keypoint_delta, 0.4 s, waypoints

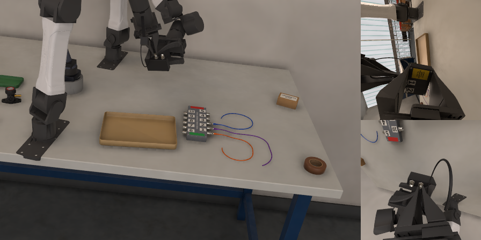R -27 516 1284, 29 90 32, -92 35 -16, 8. L -39 568 1313, -26 40 -88, 27 90 33, 49. Camera 693, 6 51 86, 99 -11 0

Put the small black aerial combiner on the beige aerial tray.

R500500500493509481507492518 L500500500497495498500504502
